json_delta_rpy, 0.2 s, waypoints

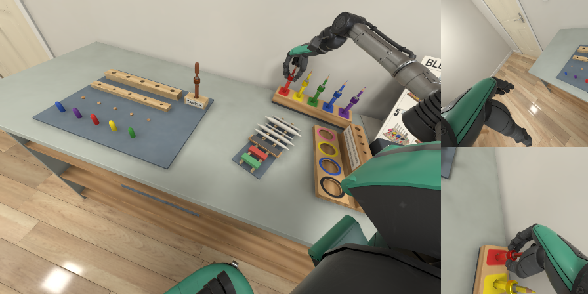R 544 -647 917, 1 -16 -99, 100 6 0, 18, tips 15 29 125, 24 61 126, 7 64 126, -10 41 66, -21 39 59. L 484 287 1290, 0 0 -100, -95 -30 0, 96, tips 15 12 123, 21 -106 124, 4 -106 125, -13 -107 122, -28 -104 102. Base. Head -32 39. Camera 163 -46 1213, 50 -42 -76, -52 -84 11

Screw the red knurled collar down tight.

{"right": {"position": {"x": 1.4, "y": 0.8, "z": -0.5}, "rotation": {"roll": 0.4, "pitch": -0.6, "yaw": -24.8}, "grip": 0.02, "thumb": {"thumb_x": 0.5, "thumb_y": 7.5, "thumb_z": -1.5}, "index": {"index_x": -1.0, "index_y": -3.0, "index_z": -1.0}, "middle": {"middle_x": -1.0, "middle_y": -5.5, "middle_z": -1.5}, "ring": {"ring_x": -0.1, "ring_y": 0.1, "ring_z": -0.7}, "little": {"little_x": 0.1, "little_y": 0.0, "little_z": -1.0}}, "left": {"position": {"x": 0.1, "y": 0.0, "z": -0.1}}, "base": {"forward": -0.1, "left": 0.0, "turn_left": 0.0}, "head": {"pan": 0.0, "tilt": -0.1}}
